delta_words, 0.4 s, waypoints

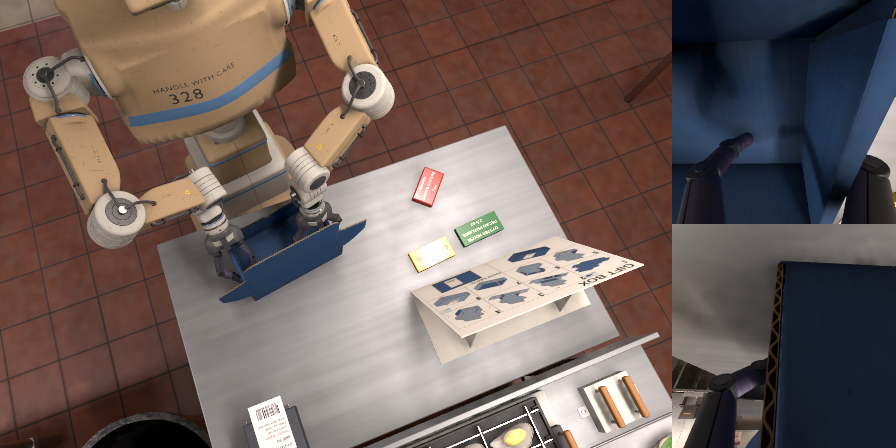R -215 1233 274, 35 70 -63, 87 0 49, 4, tips 0 -12 144, 0 8 143. L -27 1244 376, 9 97 -23, 87 3 49, 70, tips 0 44 146, 0 -43 147. Base. Camera 2081, 1 95 32, 100 -1 0

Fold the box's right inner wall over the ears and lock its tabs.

R down 14 away 1 close 4t500506497i500493497 L down 10 away 1 tipaway 1 tipright 2 open 12t500499500i500489501 B500500500
